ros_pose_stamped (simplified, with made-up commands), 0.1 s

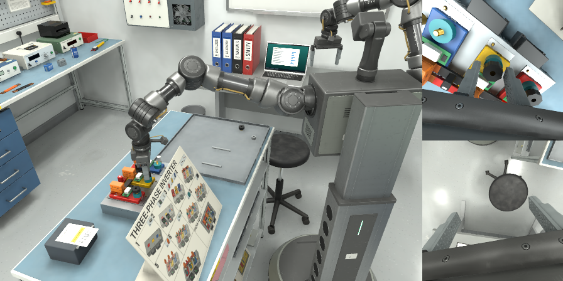R 456 -3 347, 0 0 -100, 0 100 0, 110. L -5 814 106, 1 -1 -100, -100 -7 -1, 38. Base. Camera -1037 593 928, 83 -3 -55, -5 -100 -3
right_pose: {position: {x: 0.4564, y: -0.0025, z: 0.3474}, orientation: {x: 0.000, y: -1.000, z: 0.001, w: 0.000}}
right_gripper: {position: 0.1100}
left_pose: {position: {x: -0.0049, y: 0.8143, z: 0.1064}, orientation: {x: -0.730, y: 0.683, z: -0.005, w: 0.000}}
left_gripper: {position: 0.0381}
base: {forward: 0.0000, left: 0.0000, turn_left: 0.000}

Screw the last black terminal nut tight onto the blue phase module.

right_pose: {position: {x: 0.4564, y: -0.0031, z: 0.3476}, orientation: {x: 0.000, y: -1.000, z: 0.000, w: 0.000}}
left_pose: {position: {x: -0.0049, y: 0.8138, z: 0.1124}, orientation: {x: -0.731, y: 0.683, z: -0.005, w: 0.001}}
base: {forward: 0.0000, left: -0.0001, turn_left: 0.000}
